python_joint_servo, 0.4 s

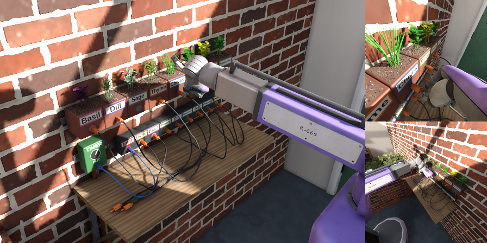R joints -3 96 120 -35 -69 105, 772 -59 264, 53 11 -84, 7 -99 -9, 0, tips 14 45 122, 19 58 122, 6 36 80, -8 28 66, -17 30 57. Torso joints 709. Base. Camera -27 817 878, 58 -62 -53, -73 -68 0
arm.servo_j([-0.047, 1.680, 0.120, -0.604, -1.206, 1.841])
arm.gripper.move(0.000)
arm.move_thumb(0.014, 0.045, 0.122)
arm.move_index(0.019, 0.058, 0.122)
arm.move_middle(0.006, 0.036, 0.080)
arm.move_ring(-0.008, 0.028, 0.066)
arm.move_little(-0.017, 0.030, 0.057)
torso.move(0.709)
base.move(0.000, 0.000, 0.000)

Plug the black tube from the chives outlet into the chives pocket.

arm.servo_j([-0.046, 1.678, 0.127, -0.604, -1.198, 1.841])
arm.move_thumb(0.018, 0.070, 0.110)
arm.move_index(0.021, 0.037, 0.114)
arm.move_middle(0.007, 0.035, 0.075)
arm.move_ring(-0.008, 0.029, 0.063)
arm.move_little(-0.016, 0.030, 0.057)
